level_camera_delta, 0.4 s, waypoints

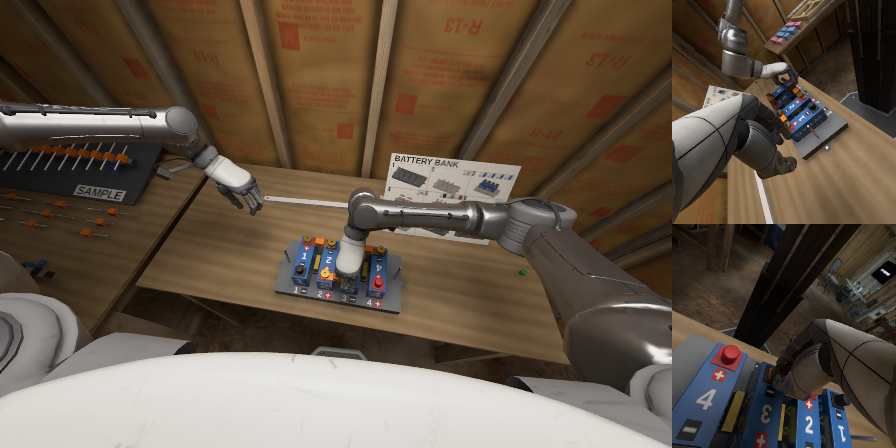R 46 632 247, 0 100 0, -35 0 -94, 15, tips 16 34 134, 23 67 135, 8 64 134, -11 44 65. L -255 498 402, 1 100 0, -96 1 29, 28, tips 15 -28 134, 26 -72 135, 7 -73 135, -11 -44 71. Base. Head 5 55. Camera 761, 0 82 57, 100 0 0

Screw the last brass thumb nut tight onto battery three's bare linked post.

R501499499500598500485t500522493i502492497m498493497r500502496 L499500500500500500501t500500499i500500500m499500500r500500499 B500500500 E501500
